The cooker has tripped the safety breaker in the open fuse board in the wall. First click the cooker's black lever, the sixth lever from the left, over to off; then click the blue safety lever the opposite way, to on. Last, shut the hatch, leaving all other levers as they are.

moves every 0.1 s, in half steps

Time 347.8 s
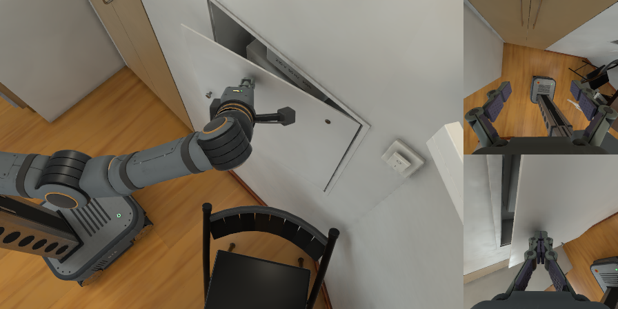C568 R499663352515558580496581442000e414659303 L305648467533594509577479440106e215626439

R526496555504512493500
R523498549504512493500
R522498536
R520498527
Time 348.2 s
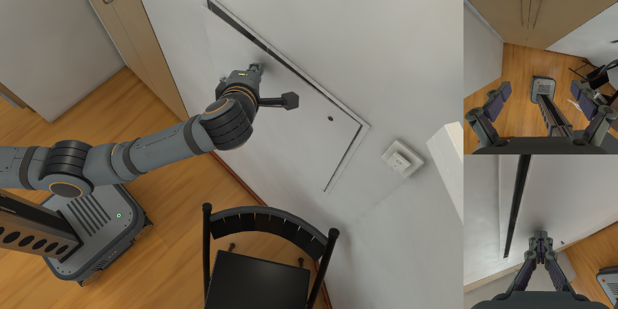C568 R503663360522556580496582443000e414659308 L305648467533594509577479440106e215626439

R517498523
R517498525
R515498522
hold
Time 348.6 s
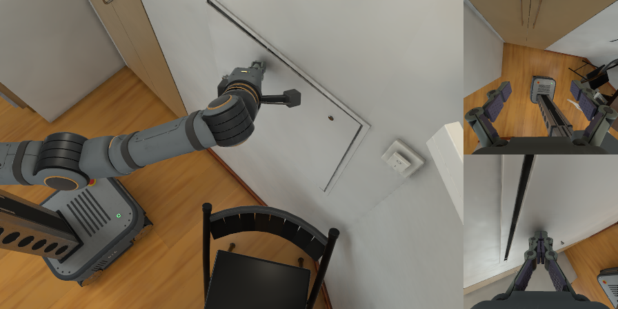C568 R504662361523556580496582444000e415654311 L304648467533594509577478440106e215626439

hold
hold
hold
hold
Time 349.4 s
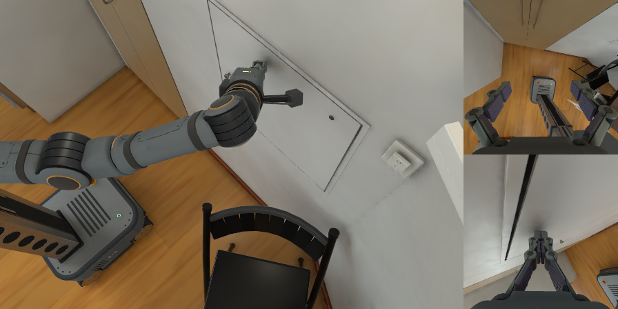C568 R504662359522556580495582443000e415655309 L305649468533594509577478440106e215626439

R454480391499494506540
R445478384499492506540
R443478394497490505540
R445480409495490505540
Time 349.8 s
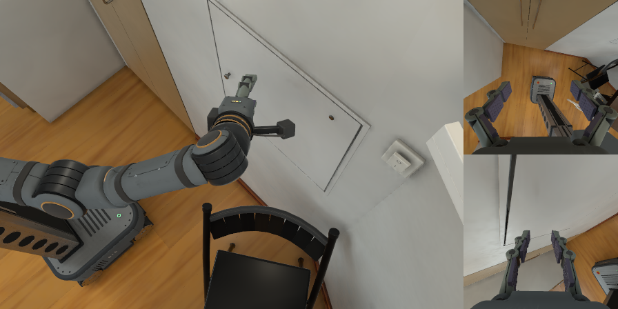C568 R497659342518557580495582443049e413659296 L305648467533594509577479440106e215626439

R453482429495490505540
R459486445495492505540
R470490462495494503529
hold
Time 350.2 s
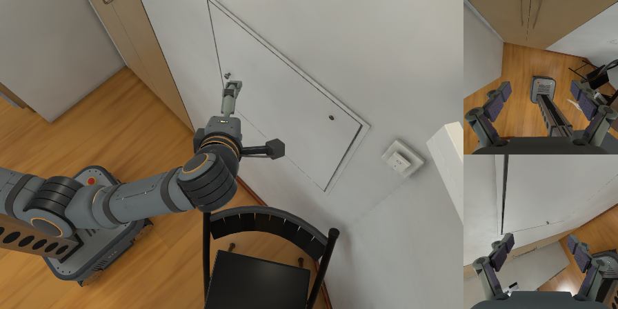C568 R491657333513560579495580440104e411659289 L305648468533594509577478440106e215626439

hold
hold
hold
hold
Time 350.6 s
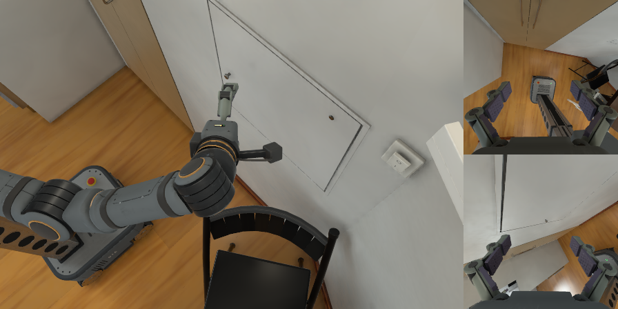C568 R490657332513560579496580440106e411659288 L305648467533594509577479440106e215626439

hold
hold
R497498497
hold
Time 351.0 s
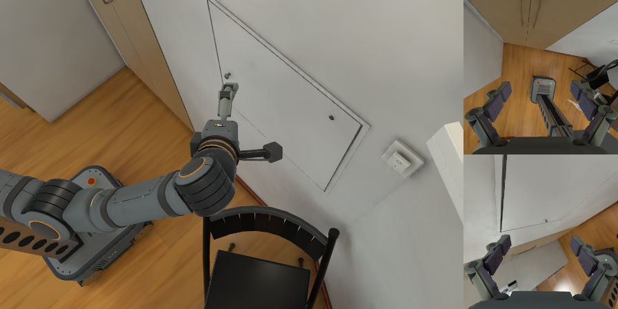C568 R491657332512560579496580440106e411659288 L305648467533594509577478440106e215626439

hold
hold
R496498499
hold
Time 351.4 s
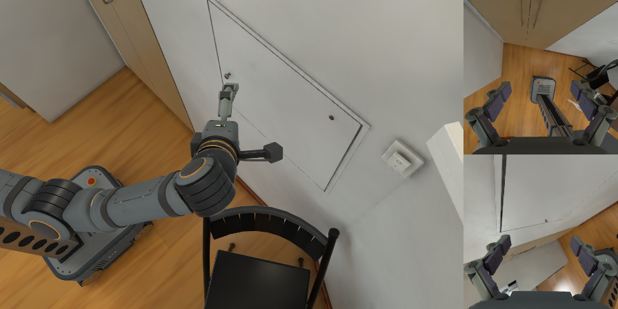C568 R491657332512560579496580440106e411659288 L305648467533594509577479440106e215626439

hold
hold
hold
hold
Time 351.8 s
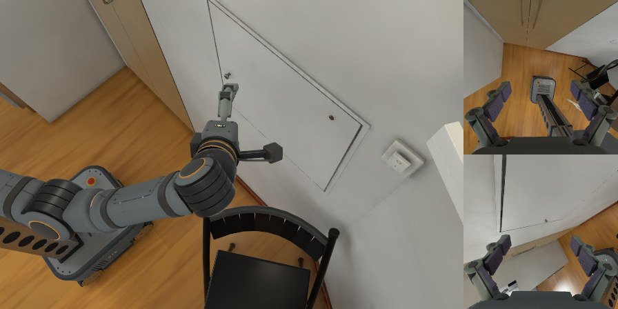C568 R491657331512560579496580440106e411659288 L305648467533594509577479440106e215626439

done
